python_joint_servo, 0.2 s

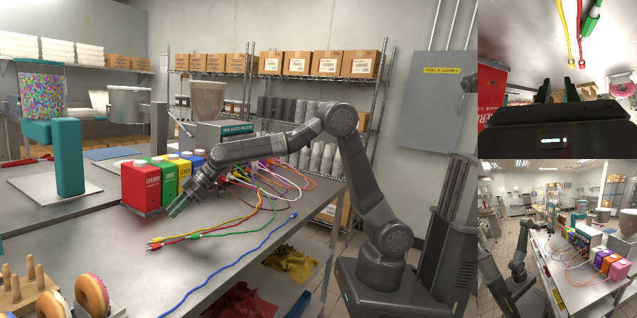R joints -8 39 64 28 37 -40, 763 102 80, 60 37 -71, -52 85 0, 27. Torso joints 340. Base. Camera 508 891 471, 7 -97 -25, -99 -9 7
arm.servo_j([-0.136, 0.689, 1.125, 0.486, 0.645, -0.705])
arm.gripper.move(0.027)
torso.move(0.340)
base.move(0.000, 0.000, 0.000)

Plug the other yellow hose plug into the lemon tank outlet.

arm.servo_j([-0.166, 0.740, 1.031, 0.551, 0.732, -0.813])
